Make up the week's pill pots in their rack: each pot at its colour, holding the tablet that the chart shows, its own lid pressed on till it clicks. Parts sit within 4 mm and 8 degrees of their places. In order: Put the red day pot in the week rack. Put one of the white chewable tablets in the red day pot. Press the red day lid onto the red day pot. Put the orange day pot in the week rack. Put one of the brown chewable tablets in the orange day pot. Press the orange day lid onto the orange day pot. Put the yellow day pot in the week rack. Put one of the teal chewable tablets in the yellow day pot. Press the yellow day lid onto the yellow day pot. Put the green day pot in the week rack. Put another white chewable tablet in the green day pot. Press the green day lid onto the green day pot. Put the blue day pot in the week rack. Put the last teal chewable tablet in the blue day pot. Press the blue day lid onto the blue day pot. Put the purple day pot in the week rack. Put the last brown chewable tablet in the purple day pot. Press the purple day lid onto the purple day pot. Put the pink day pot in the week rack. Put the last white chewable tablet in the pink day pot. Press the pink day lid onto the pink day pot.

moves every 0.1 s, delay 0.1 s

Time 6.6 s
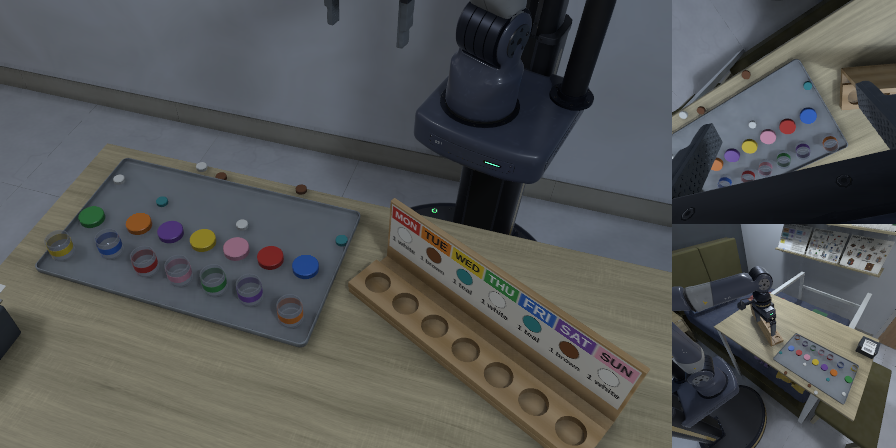C548 R510630460500600501584500446110e571573517

hold
B502496502
B506487508
B511475517
B516464524
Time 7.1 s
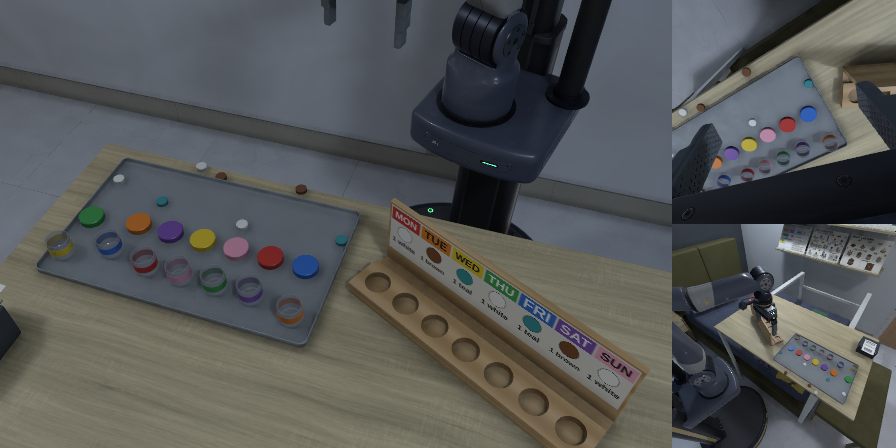C548 R506630459500600501586501448110e566573518

B521454530
R498500500 B524449534
B527445537
B527444537
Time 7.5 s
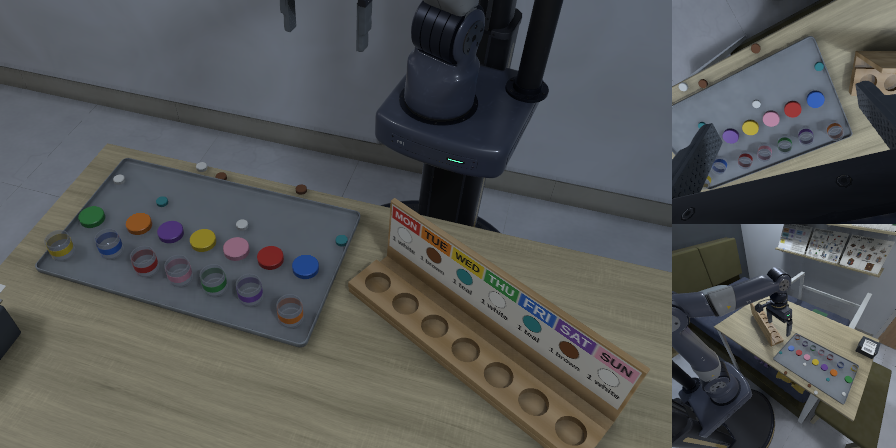C548 R492630455500600501590500456110e550573519

B525447535
B522453531
B518462525
B513472518
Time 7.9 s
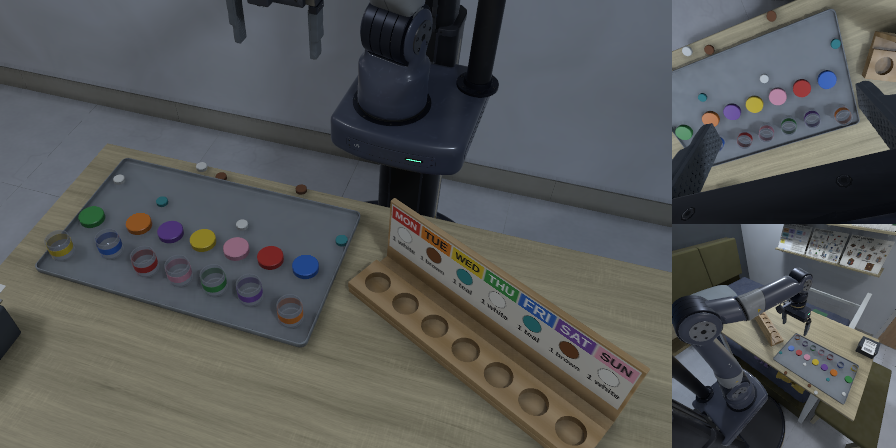C548 R475630450500600501594500465110e526573519

B507484511
hold
hold
hold
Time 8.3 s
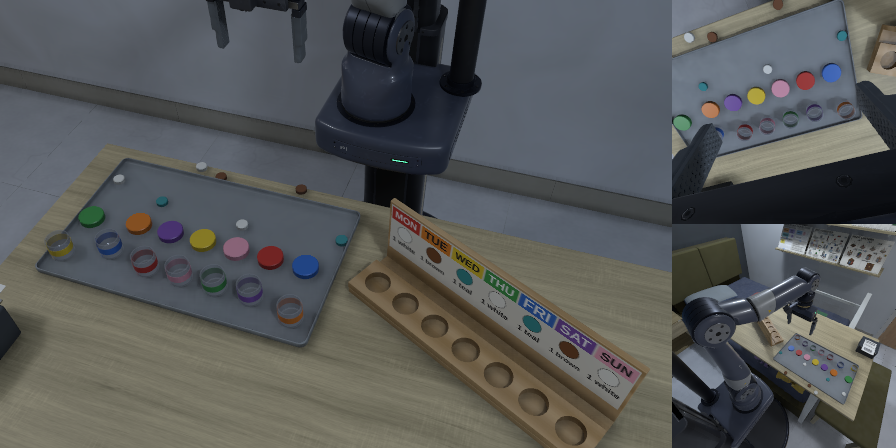C548 R471630448500600501595500468110e518573518

hold
hold
R489511495500496500460
R479523488499491500460
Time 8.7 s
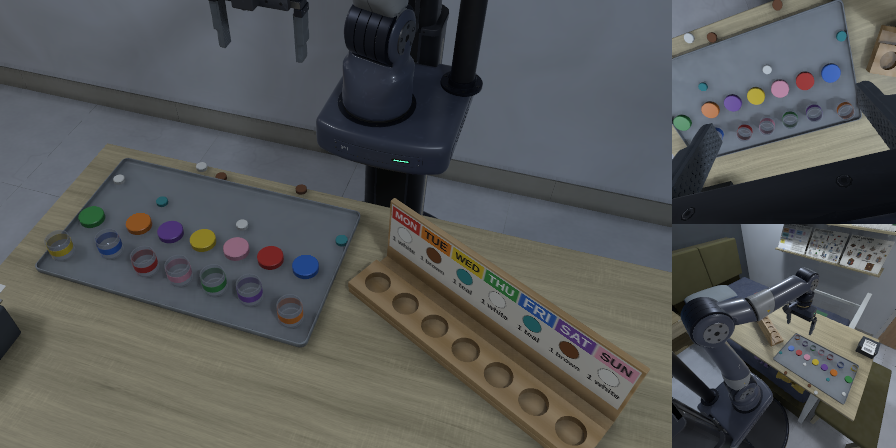C548 R471630447500600501595500468109e518573518

R471532483499487500460
R467535482500483500462
R465537482500482500500
R464538481499482501500
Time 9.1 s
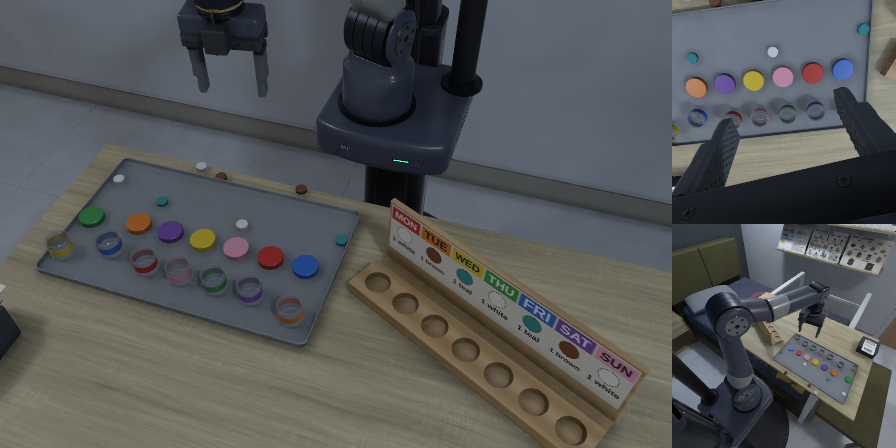C548 R458645440501600501599499489074e510574508

R464538481499481501500
R465537481500481501500
R465538481500482501500
R465538481499482501500
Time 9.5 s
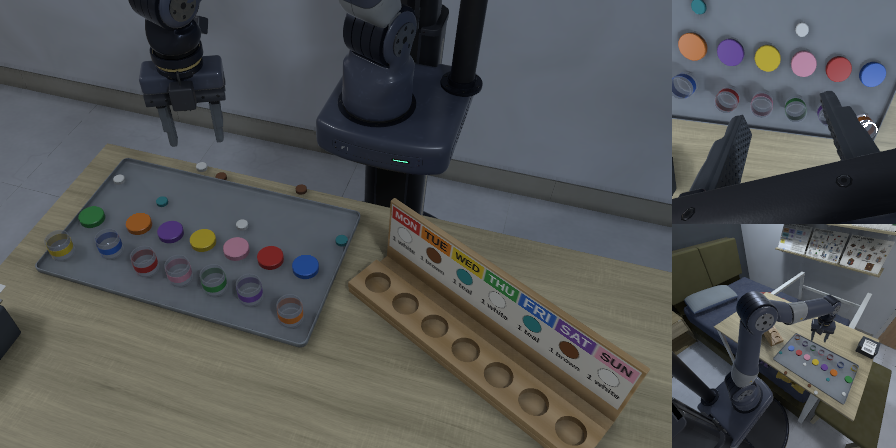C548 R443662432500600501599499517058e498578495

R466539481499481501500
R467539482500481501500
R468540482500481501500
R469541483499482501500
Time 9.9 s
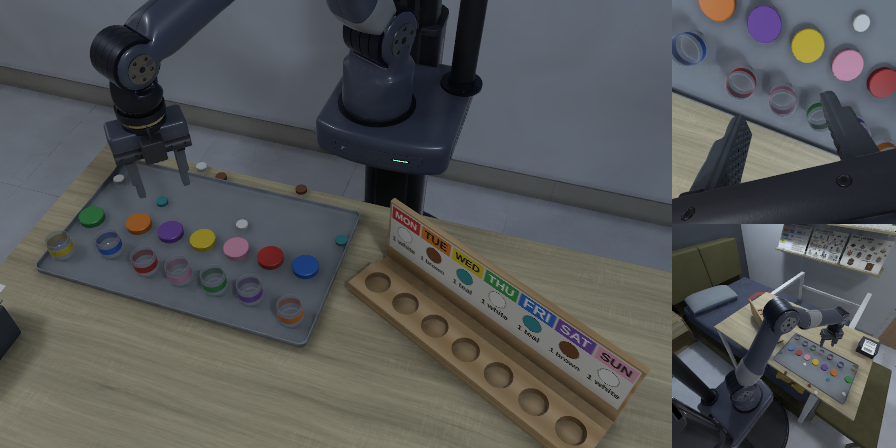C548 R428679424500600501590499544058e484588482

R472541485499486501500
R476540487500489500500
R484534491
R492525496499498501500
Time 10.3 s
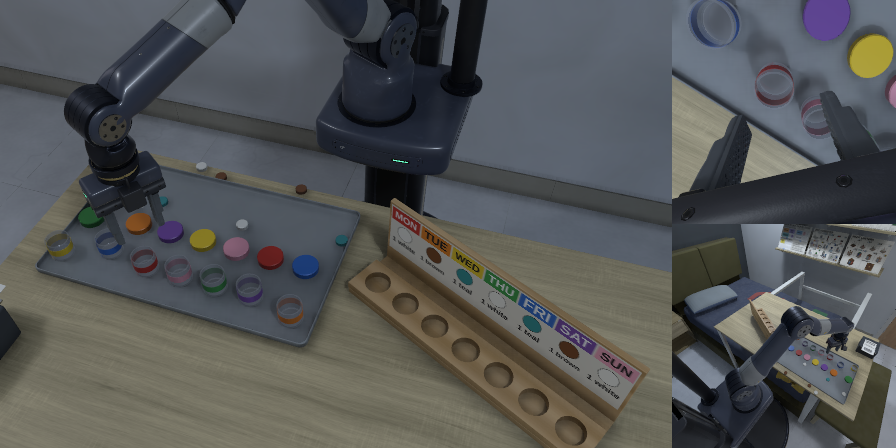C548 R416699417501600501579499561058e470603471

R497512499
hold
hold
hold
hold
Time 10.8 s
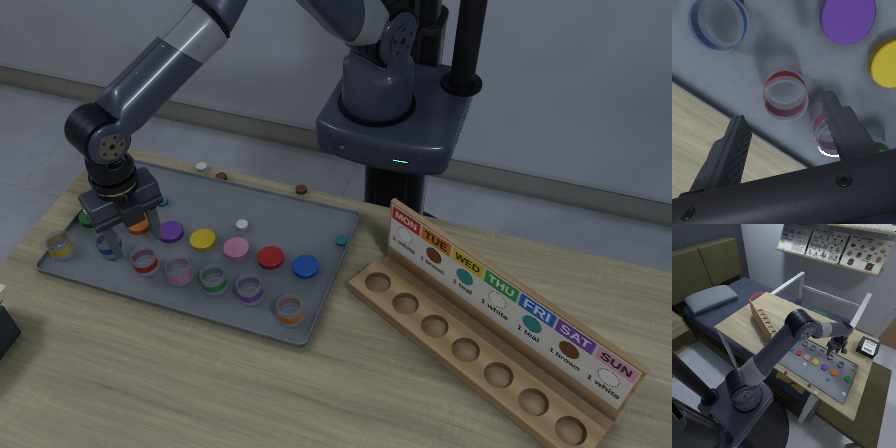C548 R415702417500600500579500561058e469604470

hold
R501498501
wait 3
R501508501
R501517501
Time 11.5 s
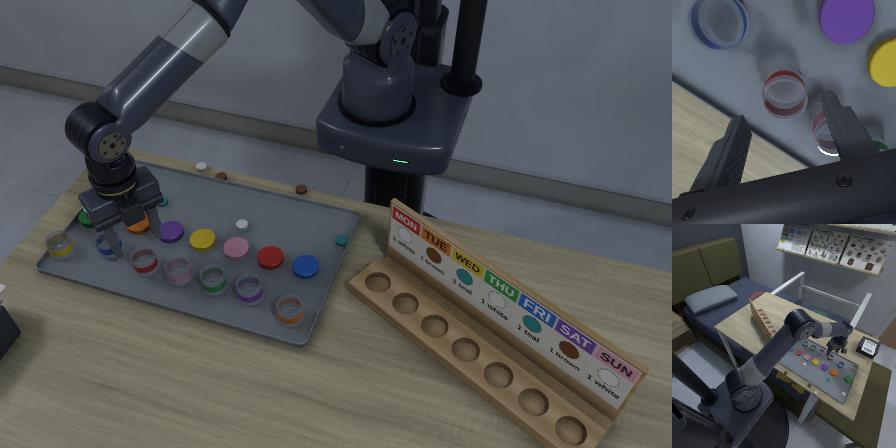C548 R415702417500600500579500561058e469604470

R501520501
R501519501
R501514501
R500508500500500500478
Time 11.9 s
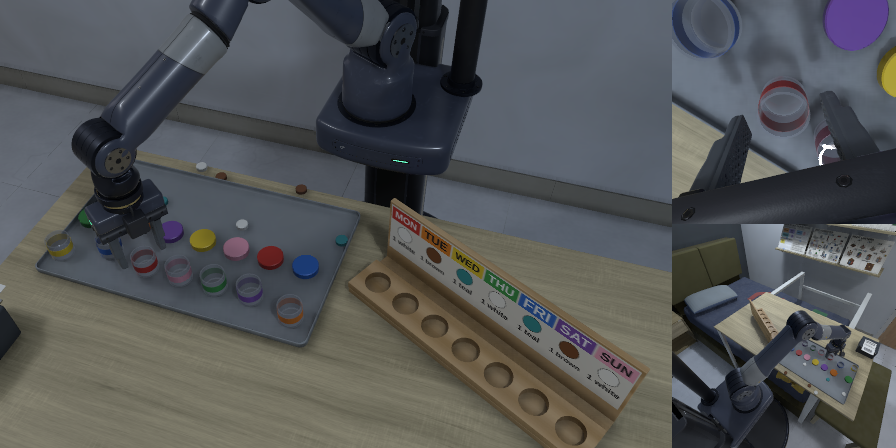C548 R416711417500600500579500561058e467608468

R500504501
hold
R501500501
hold
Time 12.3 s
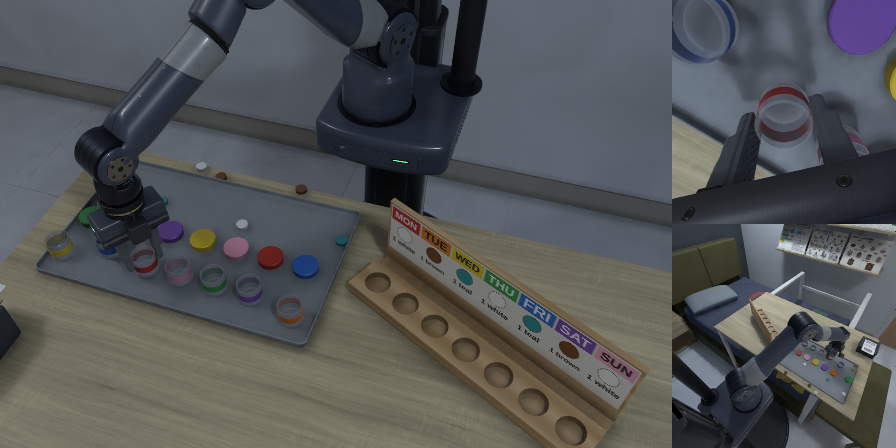C548 R416713417500600500579500561040e467608467

hold
R500490500500500500495
R500480500
R501475501
R501478501
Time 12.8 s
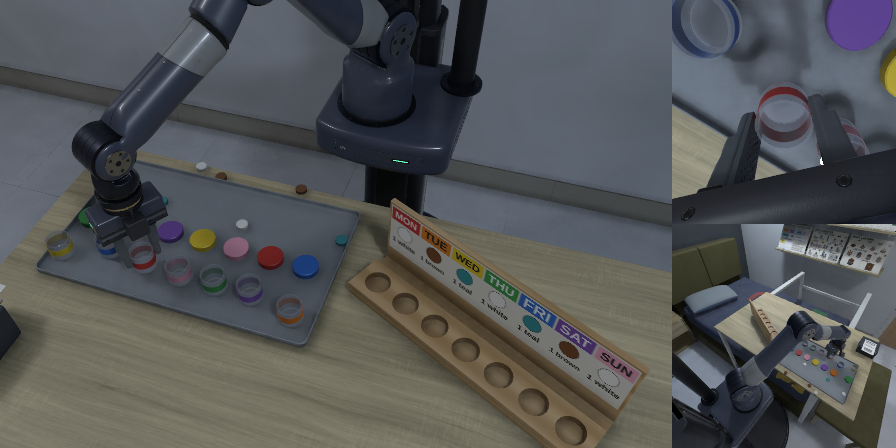C548 R416708417500600500579500561040e468607468

R500486501
hold
hold
hold
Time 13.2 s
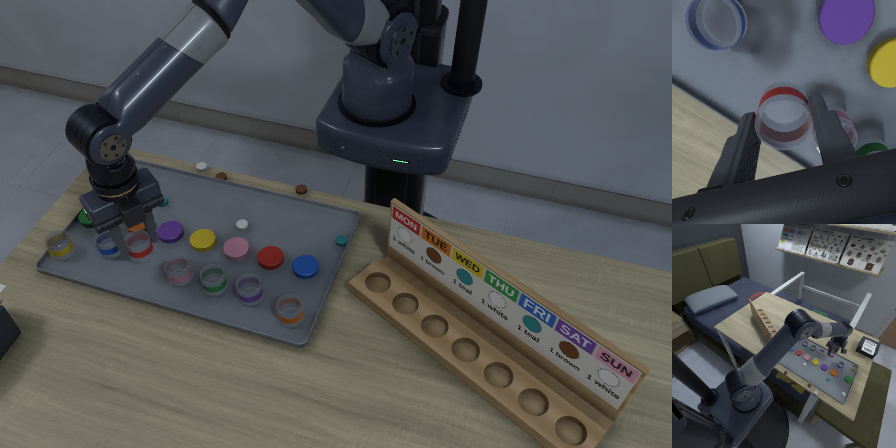C548 R416703417500600500579500561040e469604470

R507486500500496500500
R515474499500492500500
R528470498500488500500
R540473497500485500500
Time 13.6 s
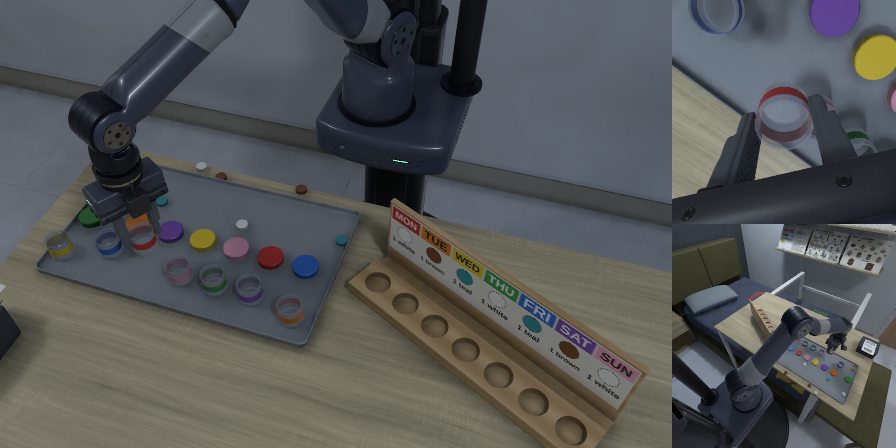C548 R420696416500600500574500568040e472601471

R547477495500483500500
R550481495500482500500
R550486495500483499500
R551488495500483499500
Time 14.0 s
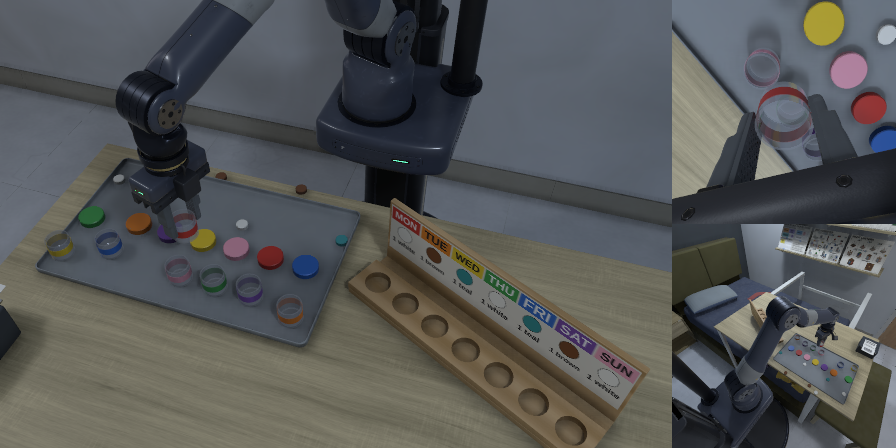C548 R443686413500600500552500586040e488590475

R552490495500482500500
R552491495500482500500
R552493495500483499500
R552495495500483499500
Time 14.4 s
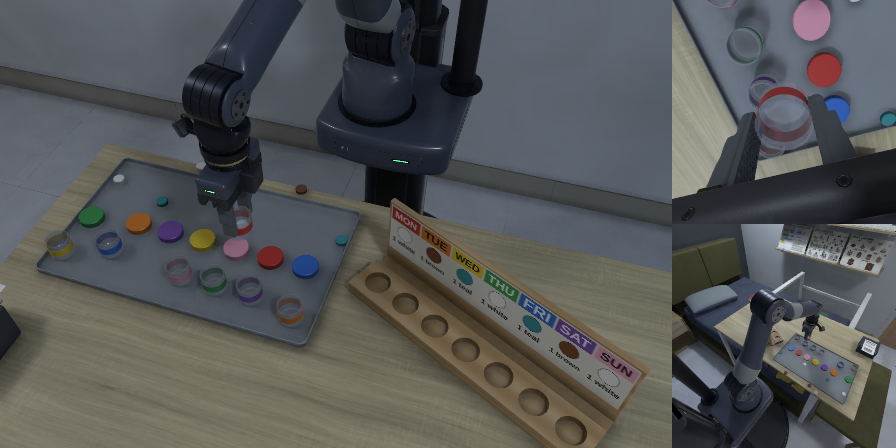C548 R463682411499600500530500595040e496585478

R552498495500483500500
R553500495500482500500
R551503495500483499500
R551506495500483499500
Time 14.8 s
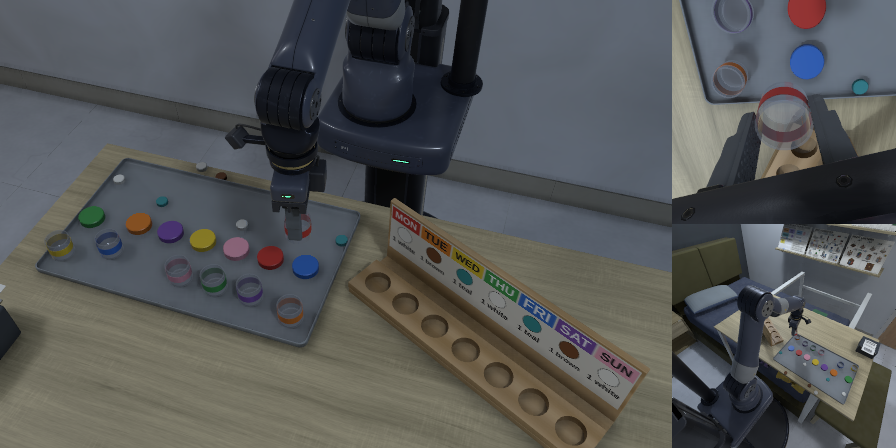C548 R486682408499600500504500600040e506582480

R551510495500482499500
R549514495500483499500
R541522496499490499500
R533528497499496500500
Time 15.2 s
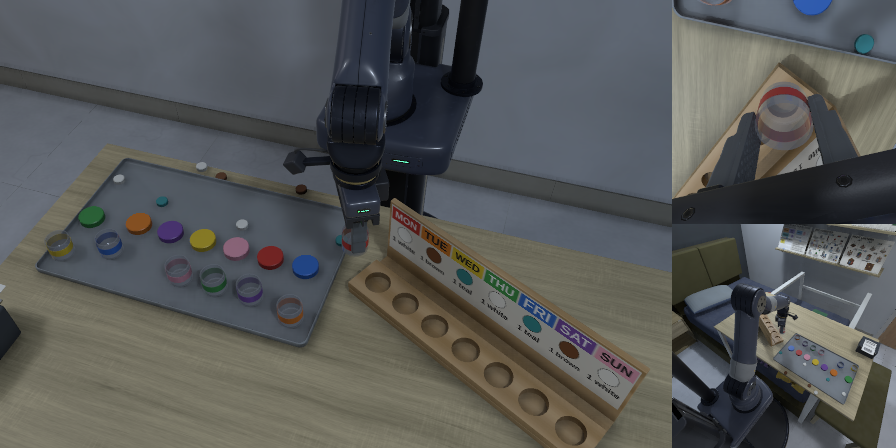C548 R507687406500600500479500598040e513583477

R519528499
R506523501
R500512501500500499500
hold
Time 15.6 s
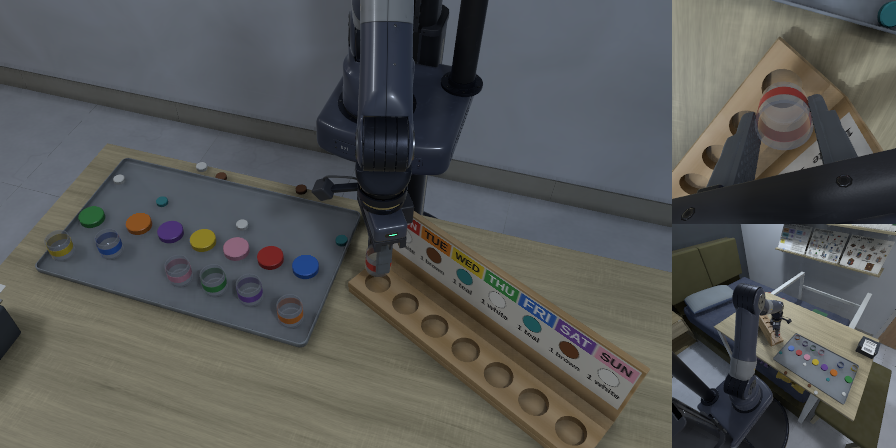C548 R514699405500600500478500597040e517586471

hold
R499500501
R499502501
R500511500
R501521499
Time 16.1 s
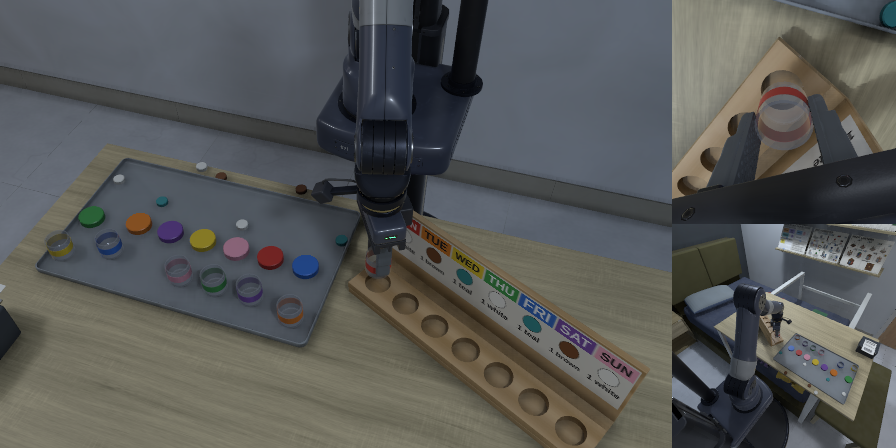C548 R514699405500600500477500597040e517586470

R500521500
R500515501
R499511501
R500509500
